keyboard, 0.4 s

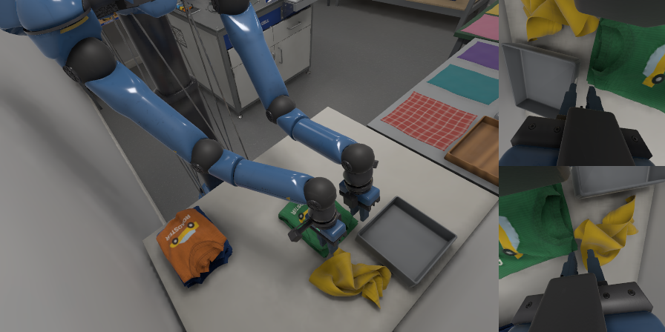R 114 709 246, 15 97 -19, 60 -24 -76, 22. L 222 708 336, 15 97 -18, -60 24 76, 22. Base. Camera 796, -13 78 61, 99 16 0

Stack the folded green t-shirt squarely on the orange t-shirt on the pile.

B -10 -1 0.0
